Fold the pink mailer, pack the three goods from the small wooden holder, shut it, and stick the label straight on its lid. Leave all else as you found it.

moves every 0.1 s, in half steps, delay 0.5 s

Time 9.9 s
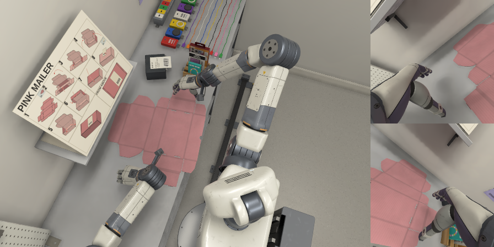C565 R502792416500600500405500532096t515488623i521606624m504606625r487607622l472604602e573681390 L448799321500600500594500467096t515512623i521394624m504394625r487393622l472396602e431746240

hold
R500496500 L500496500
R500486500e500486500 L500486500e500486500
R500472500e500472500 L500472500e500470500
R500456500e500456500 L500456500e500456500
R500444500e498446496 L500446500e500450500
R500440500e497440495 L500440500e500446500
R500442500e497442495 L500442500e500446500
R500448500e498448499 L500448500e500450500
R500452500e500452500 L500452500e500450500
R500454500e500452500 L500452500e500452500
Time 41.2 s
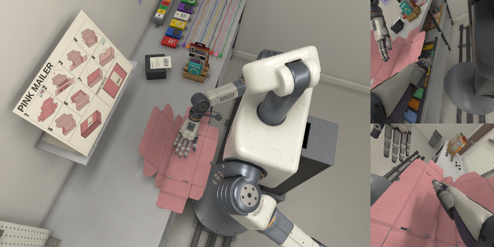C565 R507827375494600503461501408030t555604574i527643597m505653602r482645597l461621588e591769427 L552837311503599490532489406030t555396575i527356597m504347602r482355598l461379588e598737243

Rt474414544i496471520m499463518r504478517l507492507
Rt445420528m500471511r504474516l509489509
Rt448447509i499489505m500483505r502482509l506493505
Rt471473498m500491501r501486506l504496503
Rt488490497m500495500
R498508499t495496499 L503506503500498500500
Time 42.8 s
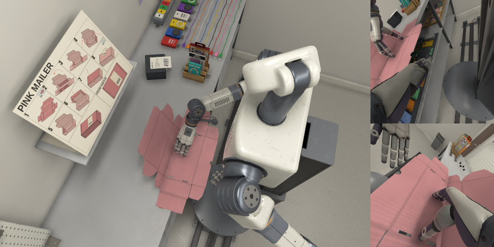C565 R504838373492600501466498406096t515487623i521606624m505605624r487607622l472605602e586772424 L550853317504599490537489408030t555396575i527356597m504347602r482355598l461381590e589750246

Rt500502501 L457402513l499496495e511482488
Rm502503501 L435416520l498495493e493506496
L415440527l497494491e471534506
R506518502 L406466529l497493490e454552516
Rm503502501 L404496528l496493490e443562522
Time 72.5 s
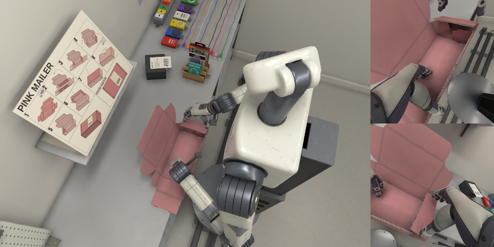C565 R515812392494599484405500532096t515492624i521603625m504602625r487603622l472601604e611754436 L502832337539591488555467424096t514509623i521398625m504398625r487399622l473399604e546777259

hold
hold
R497504513488504508500t500499500m500501500r500501500l500501500
R492508527476506519500t500498500i500501500m500502500r500502500 Lr499493499
R490512536466508524500 Lm499500501
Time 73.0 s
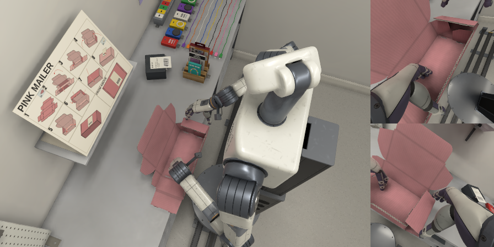C565 R516812394496598483403500525096t515492624i521603625m504602625r487603622l472602604e611749442 L502832337539591488555466424095t515508624i521398625m504398625r488399622l473399604e546777259

R488512538465508525500t500498500i500502500m500502500l500501499
R487512536465510525500r500501500l500502499 Lt499496500
R487512536465510525500r500501500l500503498 Lr499492499
R488512535465510525500m500501500 Lm499499500
R488514535465508525500t500499500i500501500r500501500
R488518535465508525500i500501500m500501500 Lt499499501r499491499
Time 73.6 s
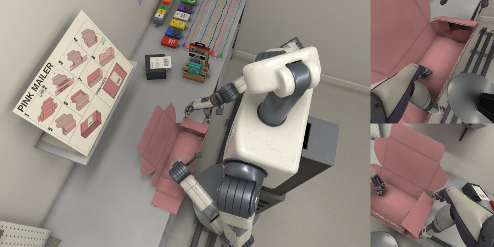C565 R515813398484594469404494529096t515490624i521602625m504604625r487604622l472601604e615743444 L502832337539591488555466424095t516508624i521398625m504398625r487398622l473399604e546777259

R485526532466508524500t500499500i500501500m500501500r500501500l499504498
R479546524473508522500 Lr499491498
R474568515478504516500 Lm501500500
R470580503485498508500e449562477 Lt500497500
R467578495489492501500e437550496 Lr499490497
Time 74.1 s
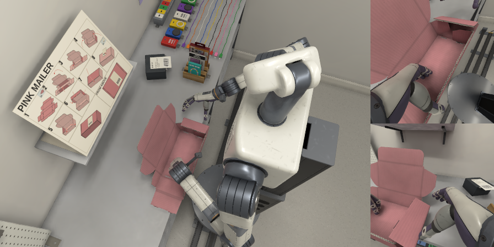C565 R512815405464576446409484539096t515488623i521605624m504605626r487606622l473601604e620743440 L503832337539591488556467424093t515505624i521398625m504398625r487398622l473399604e546777259

R468552485484482497500e428526525
R472526481478474494500
R475504480475468492500
R476500479477466490500 Lm500501500
R477498477479464490500
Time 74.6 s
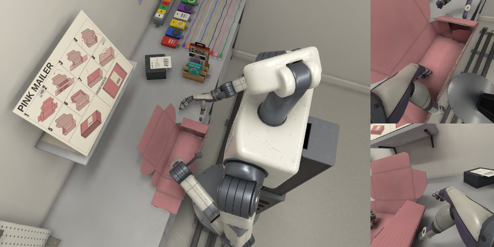C565 R506827409454559434412481544096t515488623i521606624m504606626r487607622l472605602e611755435 L503832337539591488556467424094t515506624i521398625m504397625r488398622l473399604e546777259

R481498476485460490500
R483498474488460489500
R484496476491460489500 Lr499490497
R497496473494472489500
R511494472498484487500 Lr499489498
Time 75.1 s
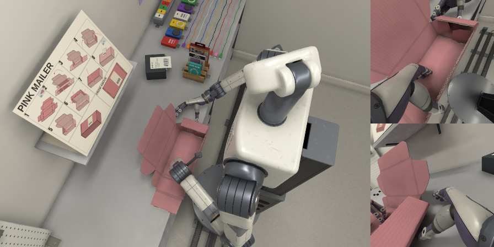C565 R501831403473548416404491526096t515488623i521606624m504606626r487607622l472605602e592755446 L503832337539591488556467424093t516505624i521398625m504397625r488398622l473399604e546777259

R531494471502500486500 Lm500500501r499489498
R536492473505512486500
R534492474505524486500t502500500
R523490477503532484500
R511486481504532477500i500498501 Lt499499500
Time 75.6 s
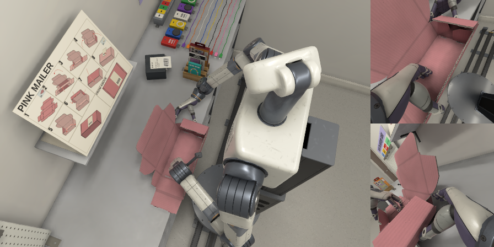C565 R500830396502542409400501498096t514488623i521606624m504606626r487607622l472605602e578753451 L503832337539591488556466424093t516505624i521398625m504398625r488398621l473399604e546777259

R505484486504528471500 Lr498488497
R498486487505522473500i500497501 Lm500499500
R497490492506516481500
R497494492504510490500t506501501
R495496493502506494500t509501501
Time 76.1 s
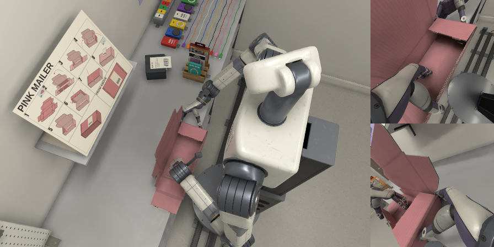C565 R506828391494544411402513513096t514488623i521607624m504606626r487607622l472605602e588749453 L503832337539591488556467424092t516505624i521398625m504398625r488398622l473399604e546777259

Rt510503501
Rt509504502i500501500 Lr498488497
Rt507505502 Lr498487497
Rt504506502m500499500
Ri501499500
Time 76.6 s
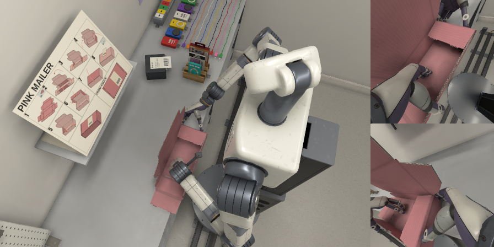C565 R506826390489549413407527526096t511485622i521605624m504607625r487607622l472605602e588744457 L503832337539591488556466424092t515505624i521398625m504398625r488398622l473399604e546777259

R498502499500502500500t498504500
Rt497503500r501499500 Lm500499500
Rt497503500 Lr498487496
hold
Rt496503501
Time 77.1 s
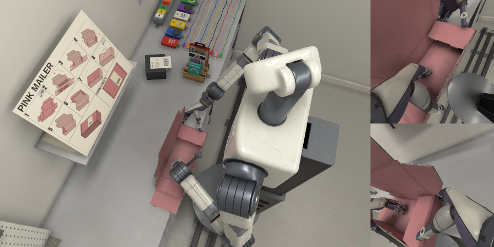C565 R506826389489549414408528527096t521488623i521606624m504607625r487607622l472605602e587744457 L503832337539591488556467424092t515505624i521398625m504398625r488398622l473399604e546777259

Rt494503501 Lm500498500
Rt493503501i500501500
Rt492503500 Lt500500501r497487496
R501506496505500510500
R502512494510502519500t492503500r499500500
R504516495510504519500t492503500
Rt490503500
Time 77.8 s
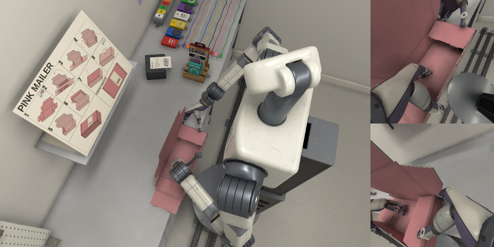C565 R505825389489549414408528528096t520490623i521605624m504606625r488607621l472605602e587744457 L503832337539591488556466424092t515505624i521398625m504398625r488397622l473399604e546777259

R503510500t487503499 Lr498489498
R502510501505500504500t485503499r501500500 Lm500499500r498490498
Rt485504500 Lt500497500r498492499
Rt486503500 Lr498494499
Rt485504500i501498501 Lm500501500r498495499
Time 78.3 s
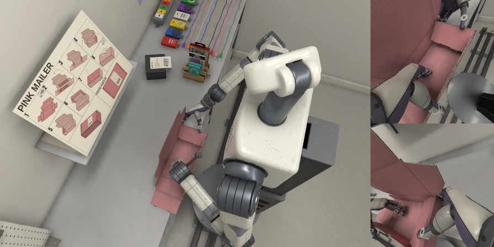C565 R506826388483551416407520530096t522490623i521606624m504606625r487607621l472605602e594748452 L503832337539591488556466424095t515508624i521398625m504397625r487395620l473399604e546777259

Rt482504499
Rt481504499 Lr499496499
Rt480505499 Lr499497499
Rt479505499i501498501 Lr499498500
Rt478505499 Lr499499500
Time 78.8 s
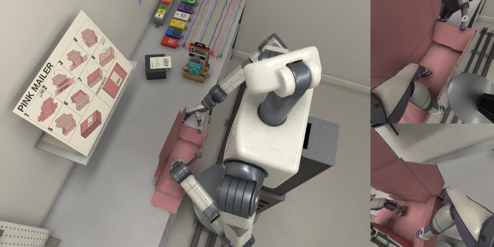C565 R506826388482551416407519531096t522490623i521607624m504606625r488607621l472605602e594748451 L503832337538592489556467424094t516506624i521398625m504397625r487393621l473399604e547777259

hold
Rt479506498 Lr499500500
Lr499501501
Lt499498500r499502501
Rt484505499
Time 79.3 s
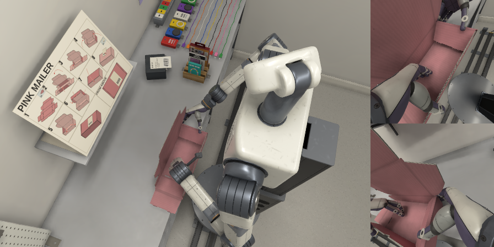C565 R505826388482551416407520531096t519490623i521606624m504606625r488607621l472605602e594748452 L502832337538592489556467424094t516506624i521398625m504397625r487393621l473399604e547777259

Rt488504499i501497501 Lt498498500r499503502
Rt485505499 Lr499504502
Rt490504500
Rt486504499i501498501 Lr500505502
Rt488504500i501499501
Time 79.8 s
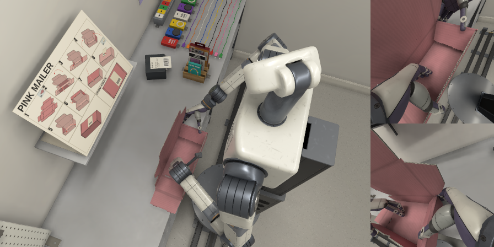C565 R505826388482551416407520532096t518490623i521606624m504606625r488607621l472605602e594748452 L502832337538592489556467424093t516506624i521398625m504397625r487393620l473399604e546777259

Rt488503500 Lr500506502
Rt490503500 Lr500506502
Rt491504500 Lt497498500r500507502
Rt492504500
Rt492504500i500498501 Lr500508502
Rt492503500
Lt497498501r500509502
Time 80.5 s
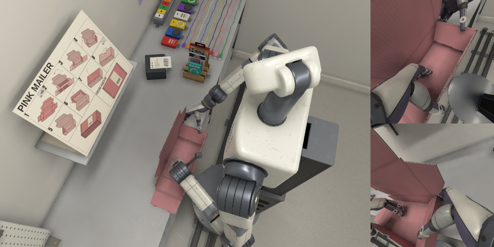C565 R505826389482551416407519531096t520489623i522606624m504606625r488607621l472605602e595749451 L502832337538592489556467424093t516506624i521398625m504397625r487394621l473399604e546777259

Ri499498501
Rt492503500
Ri499498501 Lr500507502
Rt491503500 Lr500506502
hold
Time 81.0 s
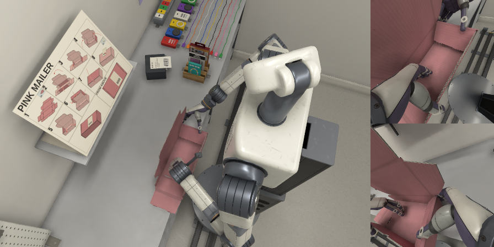C565 R505826389482551416407519531096t522489623i522605624m504606625r488607621l472605602e595749451 L502832337538592489556467424093t516506624i521398625m504397625r487396621l473399604e546777259

Rt492503500 Lr500504501
Rt491503500
Rt490503500 Lr500502501
hold
Rt489503501 Lr499501501
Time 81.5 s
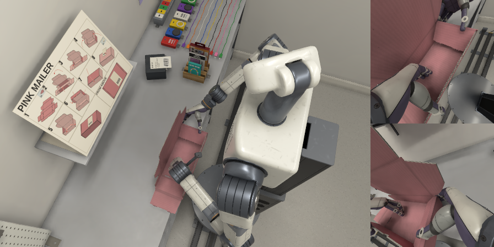C565 R506826388482551416407518531096t523490623i521606624m504606625r488607621l472605602e595749451 L502832337539591488555467424096t515509623i521398625m504397625r488400622l473399604e546777259

Lr499500500
hold
Rt489504500i500499500 Lr499499500
Lm500501501
Lr499498500
R502508501t489503500
Rt488503500 Lr499498500
Lr499497500
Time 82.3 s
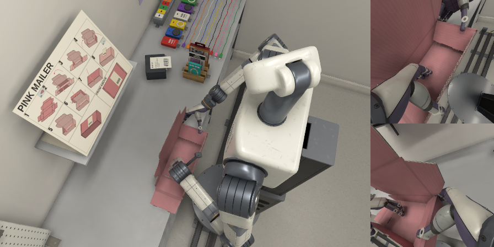C565 R506826388482551416407518531096t522490623i521606624m504606625r488607621l472605602e595749451 L502832337539591488555467424096t515508624i521398625m504397625r488400622l473399604e546777259

hold
Lr499496500
Ri501498500 Lm501502501
Rt488503500i501497501 Lt499496500r499495499
Ri501495501
Ri500493502 Lr499495499
Rt488503500i500493502 Lr499494499
R499508504504506501500i500492502
R497504513507518495500t487504500i500492502 Lm500501501r499493498
R499502520511530491500
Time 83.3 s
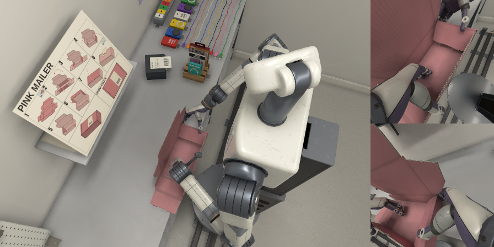C565 R506826388482551416407519531096t521491623i521604624m504606625r488607621l472605602e595749451 L502832337539591489556467424094t515507624i521398625m504398626r488399622l473399604e546777259

R502500523516536488500i499493502 Lr499492498
R511500518519534487500 Lm499501500
R523500510526524488500i499498501e550504470
R533500499528510490500i499499500
R536500489528496492500i499499500 Lt499499501
